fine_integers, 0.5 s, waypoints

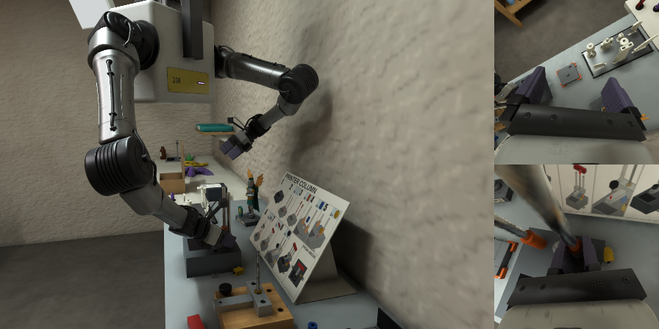R 235 -21 90, 38 75 -54, 89 -45 0, 22. L 57 278 322, -65 -40 -64, -20 91 -37, 94. Camera 725 -807 505, -46 87 -18, 88 47 0
23515,-2138,8979,-20303,-12488,-11164,2157,5694,27754,32229,589,-23318,5456,9400

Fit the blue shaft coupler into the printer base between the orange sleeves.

23482,-2181,9003,-20339,-12511,-11131,3221,5675,27777,32236,590,-23317,5458,9400
